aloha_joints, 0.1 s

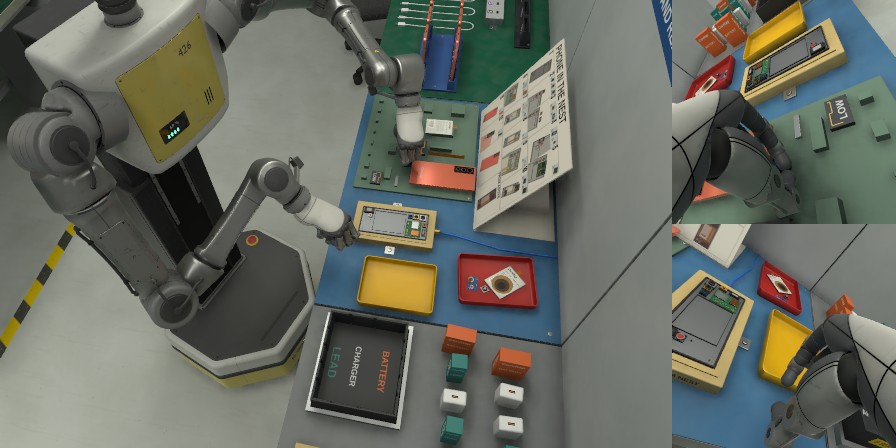R joints 20 12 -68 122 -17 -98 62, 441 42 875, 11 2 -99, 98 15 11, 9, tips 17 33 122, 18 69 123, 7 47 80, -11 43 71. L joints -8 64 -17 124 68 -50 -21, 437 373 829, 0 0 -100, -63 78 0, 0, tips 18 -40 123, 20 -59 125, 7 -48 70, -11 -46 61. Torso joints 778. Base. Camera 821 -462 1860, -34 45 -82, 84 53 -6
[-0.133, 1.124, -0.291, 2.163, 1.183, -0.881, -0.365, 0.00, 0.018, -0.040, 0.123, 0.020, -0.059, 0.125, 0.007, -0.048, 0.070, -0.011, -0.046, 0.061, 0.356, 0.206, -1.182, 2.121, -0.292, -1.718, 1.090, 0.09, 0.017, 0.033, 0.122, 0.018, 0.069, 0.123, 0.007, 0.047, 0.080, -0.011, 0.043, 0.071, 0.778, 0.000, 0.000, 0.000]

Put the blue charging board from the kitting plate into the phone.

[-0.133, 1.129, -0.286, 2.171, 1.186, -0.884, -0.358, 0.00, 0.019, -0.047, 0.121, 0.020, -0.053, 0.122, 0.007, -0.048, 0.069, -0.011, -0.046, 0.061, 0.356, 0.206, -1.182, 2.121, -0.293, -1.718, 1.091, 0.09, 0.017, 0.033, 0.122, 0.018, 0.069, 0.123, 0.007, 0.048, 0.080, -0.011, 0.043, 0.071, 0.778, 0.000, 0.000, 0.000]
